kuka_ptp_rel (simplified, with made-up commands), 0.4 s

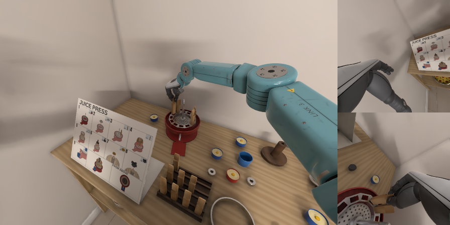R joints 101 28 -110 49 102 -42 -14, 705 -269 1050, 11 -18 -98, 87 50 1, 3, tips 15 38 125, 21 56 126, 4 55 126. L joints 82 69 -30 111 79 -106 31, 430 387 1268, 0 0 -100, -100 0 0, 96, tips 15 12 123, 21 -106 124, 4 -106 125. Torso joints 360. Base. Head -20 37. Camera 132 -30 1430, 75 -27 -60, -34 -94 0

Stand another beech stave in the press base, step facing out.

R: PTP_REL {A1 -0.31, A2 0.36, A3 0.30, A4 0.87, A5 -0.73, A6 0.96, A7 -2.33}
R: GRIP(0.0)
